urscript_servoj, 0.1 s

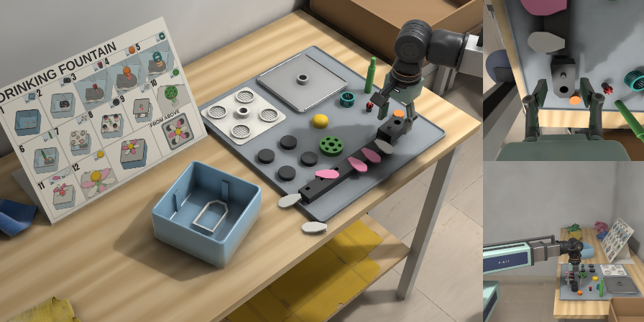R joints 63 89 51 56 0 -89 -68, 303 -507 53, 0 0 -100, 8 -100 0, 57. Torso joints 596. Base. Camera 1320 125 1109, -45 -52 -72, -76 65 0
servoj([1.1077, 1.5614, 0.051, 0.056, 0.0006, -1.5617, -1.1869])
rq_move(104)
set_torso([0.596])
set_base([0.000, 0.000, 0.0000])

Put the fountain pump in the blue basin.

servoj([1.1070, 1.5331, 0.052, 0.056, 0.0006, -1.5332, -1.1862])
